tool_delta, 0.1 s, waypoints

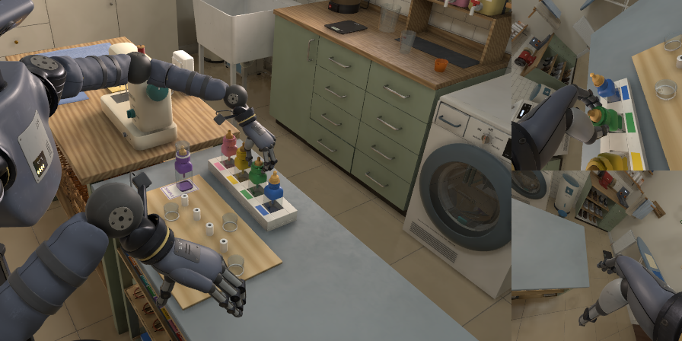R -65 608 514, 0 100 0, 100 0 6, 96, tips 15 -12 123, 21 106 124, 4 106 125, -13 107 122, -28 104 102. L 41 846 1242, 0 100 0, -82 0 58, 37, tips 19 -21 124, 24 -72 125, 6 -73 125, -10 -42 56, -22 -42 51. Base. Camera 987, 2 57 82, 100 -4 0

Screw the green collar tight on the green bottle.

R501501499 L500498502501500520485t499466488i498519495m499517494r500499500l501501501 B500500500
